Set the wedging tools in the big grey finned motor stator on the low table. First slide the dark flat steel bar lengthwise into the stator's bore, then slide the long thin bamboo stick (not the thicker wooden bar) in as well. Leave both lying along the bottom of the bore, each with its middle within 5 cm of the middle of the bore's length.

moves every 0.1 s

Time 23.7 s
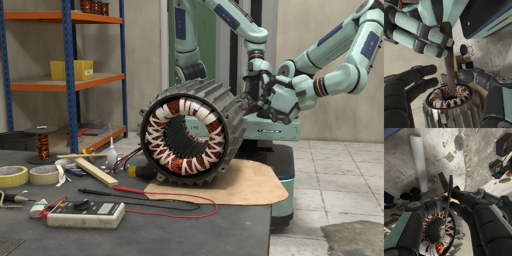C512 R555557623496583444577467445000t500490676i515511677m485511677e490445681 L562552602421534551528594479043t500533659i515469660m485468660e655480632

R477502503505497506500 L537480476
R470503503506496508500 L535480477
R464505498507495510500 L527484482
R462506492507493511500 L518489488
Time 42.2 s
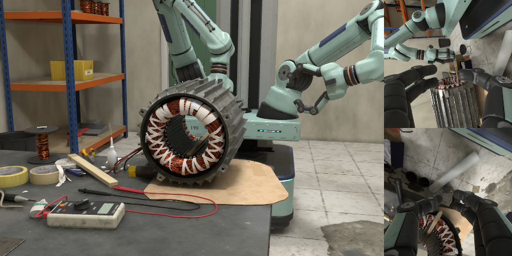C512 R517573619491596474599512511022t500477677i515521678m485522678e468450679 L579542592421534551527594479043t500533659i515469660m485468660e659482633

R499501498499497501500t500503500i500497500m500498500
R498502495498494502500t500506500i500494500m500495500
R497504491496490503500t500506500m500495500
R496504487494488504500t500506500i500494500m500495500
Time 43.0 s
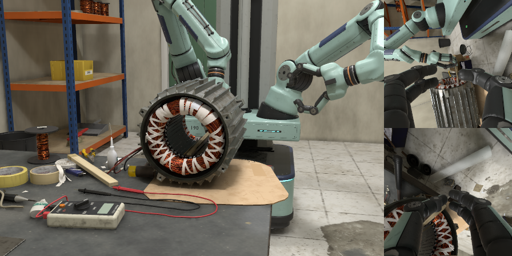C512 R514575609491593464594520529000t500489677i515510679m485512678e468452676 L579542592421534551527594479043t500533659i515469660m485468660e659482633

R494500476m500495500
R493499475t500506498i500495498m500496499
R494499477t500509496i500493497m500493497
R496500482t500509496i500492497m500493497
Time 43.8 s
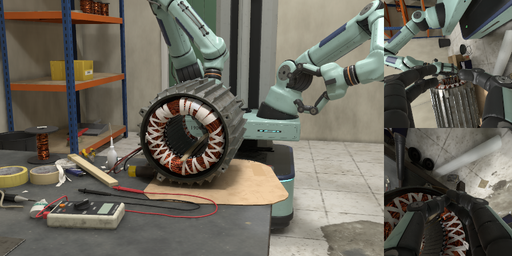C512 R511575596491593464594520528000t500495675i515505678m485506677e467455670 L579542592421534551527594479043t500533659i515469660m485468660e659482633

Rt500512494i500490495m500491496
R501499504t500509495i500493496m500494497
R502499511t500496499i500505499m500505499
R505498520500501500500t500481501i500513500m500518501
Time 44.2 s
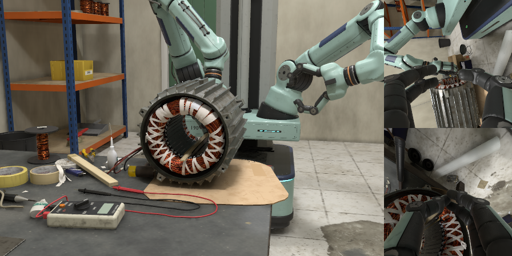C512 R512574599491593464594520528000t500493674i515507676m485508676e467455671 L579542592421534551527594479043t500533659i515469660m485468660e659482633

R507495528501505498500i500520501m500519501
R508490529501509497500t500481502i500519502m500517502
R506487522501513495500
R505485515502515494500
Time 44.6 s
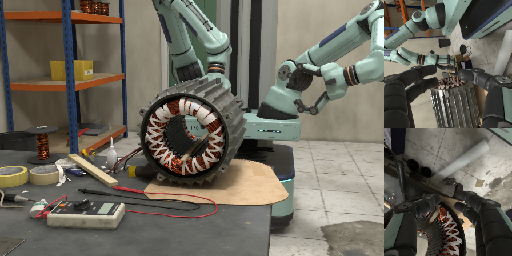C512 R515570609491594466598514514033t500471677i515527678m485527678e468450678 L579542592421534551527594480043t500533659i515469660m485468660e659482633

R504484513502516494500
R504484513502516494500
R504484513502515494500
R503484511502515494500
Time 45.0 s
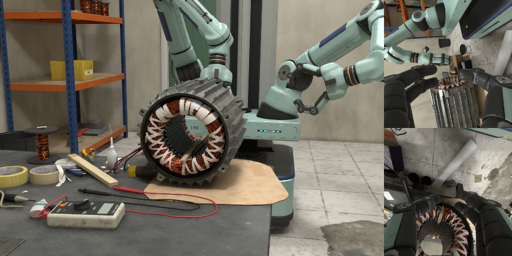C512 R516563615492595470599506492035t500470677i515528678m485528678e468447685 L579542592421534551527594480043t500533659i515469660m485468660e659482633

R504485511502514495500
R503489509502511496500
R502492507502508497500
R501495504501505498500
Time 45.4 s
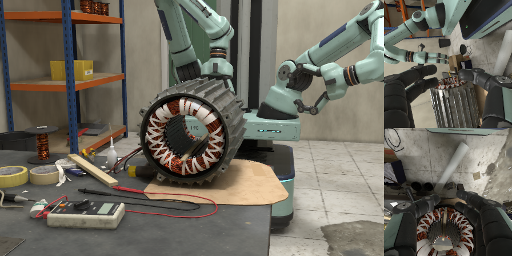C512 R517559618493596473597500477035t500470677i515528678m485528678e468446690 L579542592421534551527594479043t500533659i515469660m485468660e659482633

hold
hold
hold
hold
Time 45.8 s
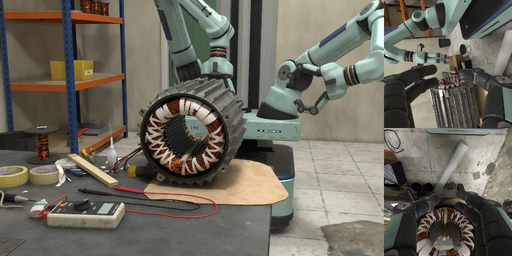C512 R518559619493596473597500476035t500470677i515528678m485528678e468446690 L579542592421534551527594479043t500533659i515469660m485468660e659482633

hold
hold
hold
hold
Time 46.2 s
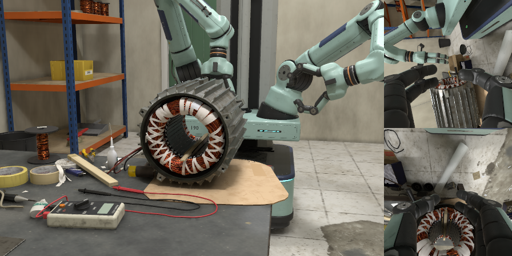C512 R518559619493596473597500476035t500470677i515528678m485528678e468446690 L579542592421534551527594479043t500533659i515469660m485468660e659482633

done
